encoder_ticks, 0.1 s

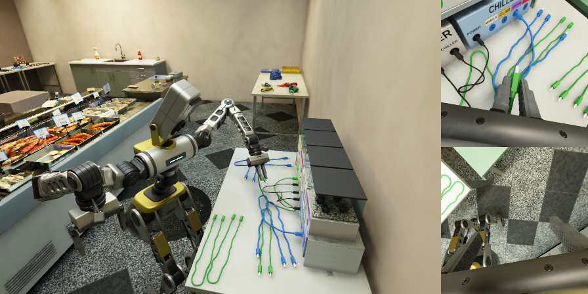R joints 165 69 -138 87 -69 115 -168, 350 -460 362, 0 0 -100, 0 -100 0, 110. L joints 29 115 -44 132 -81 24 -1, 382 341 171, 60 -29 -74, -44 -90 0, 14. Torso joints 379. Base. Camera 956 -627 911, -60 66 -45, 75 66 -2
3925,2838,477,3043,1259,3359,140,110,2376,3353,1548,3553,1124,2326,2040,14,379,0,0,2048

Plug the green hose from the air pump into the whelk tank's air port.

3925,2838,477,3043,1260,3359,140,110,2310,3355,1629,3563,915,2346,2353,0,379,0,0,2048
